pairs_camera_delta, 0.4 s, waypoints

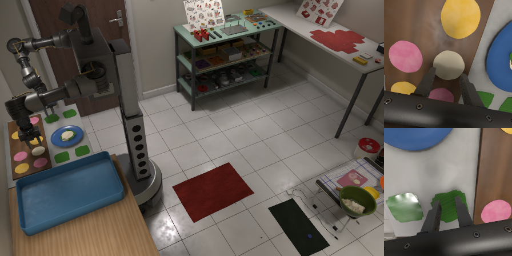R -944 -86 2040, -1 74 67, -79 41 -45, 28. L -937 103 1825, 0 74 68, 90 -29 33, 47. Base. Camera 1376, 1 -74 -67

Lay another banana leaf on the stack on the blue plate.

R: position x=-26 y=-14 z=+22 rotation rx=+0.0 ry=-12.6 rz=-11.6 | L: position x=+0 y=+0 z=+0
